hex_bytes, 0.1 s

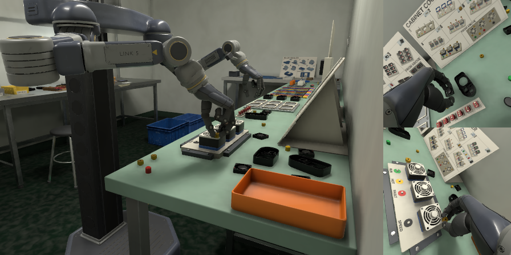R 68 199 696, 0 100 0, 98 0 20, 6, tips 13 37 124, 24 57 125, 6 58 125, -10 42 56, -22 42 51. L 275 168 1209, 0 100 0, -88 0 47, 23, tips 15 -28 124, 24 -66 126, 6 -66 126, -10 -40 66, -21 -39 59. Base. Camera 267, 0 26 97, 100 0 0

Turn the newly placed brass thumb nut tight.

8058098047E6804A53FFF800800800800800800800800800800800800800800800800800800800800800C3B800800800800800800800800800800800800800800800800800800
